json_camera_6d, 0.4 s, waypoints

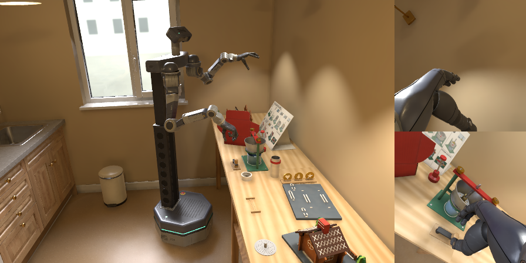R 216 51 1894, 4 93 37, 100 -7 6, 35, tips 15 22 124, 24 72 126, 7 72 126, -10 40 66, -21 39 59. L 452 -555 2292, 79 58 19, -61 72 32, 96, tips 15 12 123, 21 -106 124, 4 -106 125, -13 -107 122, -28 -104 102. Base. Camera 942, -4 -93 -37
{"right": {"position": [0.216, 0.051, 1.894], "rotation": [-0.081, -0.371, 0.925, 0.996, -0.069, 0.059], "gripper": 0.035, "thumb": [0.015, 0.022, 0.124], "index": [0.024, 0.072, 0.126], "middle": [0.007, 0.072, 0.126], "ring": [-0.010, 0.040, 0.066], "little": [-0.021, 0.039, 0.059]}, "left": {"position": [0.452, -0.555, 2.292], "rotation": [-0.054, 0.372, -0.927, -0.611, 0.722, 0.325], "gripper": 0.096, "thumb": [0.015, 0.012, 0.123], "index": [0.021, -0.106, 0.124], "middle": [0.004, -0.106, 0.125], "ring": [-0.013, -0.107, 0.122], "little": [-0.028, -0.104, 0.102]}, "base": [0.000, 0.000, 0.000]}

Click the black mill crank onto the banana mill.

{"right": {"position": [0.255, 0.162, 1.940], "rotation": [-0.080, -0.361, 0.929, 0.996, -0.066, 0.060], "gripper": 0.035, "thumb": [0.015, 0.022, 0.125], "index": [0.024, 0.072, 0.126], "middle": [0.007, 0.072, 0.126], "ring": [-0.010, 0.040, 0.066], "little": [-0.021, 0.039, 0.060]}, "left": {"position": [0.453, -0.555, 2.293], "rotation": [-0.054, 0.372, -0.927, -0.612, 0.721, 0.325], "gripper": 0.096, "thumb": [0.015, 0.012, 0.123], "index": [0.021, -0.106, 0.124], "middle": [0.004, -0.106, 0.125], "ring": [-0.013, -0.107, 0.122], "little": [-0.028, -0.104, 0.102]}, "base": [0.000, 0.000, 0.000]}
